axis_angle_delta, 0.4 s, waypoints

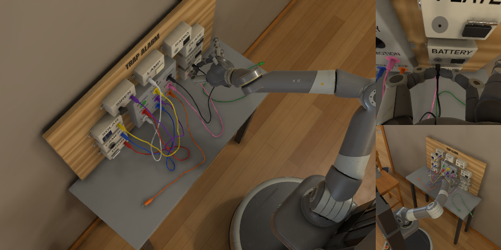R 754 -30 167, 83 9 -55, 11 -99 0, 5, tips 0 -16 158, 30 126 155, 0 12 161, -30 126 155. Base. Camera 234 574 1490, 26 -28 -92, -70 -71 3

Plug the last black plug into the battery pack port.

position: 0.8 0.0 0.0; rotation: 0.24 -0.97 0.02 0.3; gripper: 0.0; thumb: 0.0 0.9 -0.5; index: 0.0 0.0 0.0; middle: 0.0 -1.6 -0.9; ring: 0.0 0.0 0.0
base: 0.0 0.0 0.0
